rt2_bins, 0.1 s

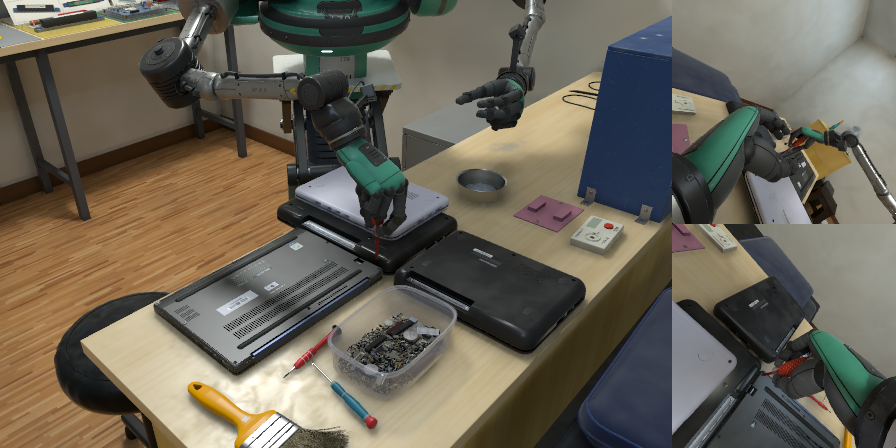R 577 3 101, 0 -8 -100, 64 76 -7, 9, tips 17 33 124, 24 57 125, 6 57 125, -10 43 56, -22 42 51. L 363 211 207, 37 -93 -2, -93 -36 -3, 42, tips 15 -18 124, 23 -75 126, 6 -75 125, -10 -40 66, -21 -39 60. Base. Camera 1373 -137 584, -85 8 -51, 11 99 -2

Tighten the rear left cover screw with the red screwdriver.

0 129 128 128 129 129 167 253 128 128 128 128 128 128 128 128 128 128 128 128 128 128 128 128 128 128 128 128 128 143 128 128 128 128 128 128 128 128 128 128 128 128 128 128 128 128 128 128
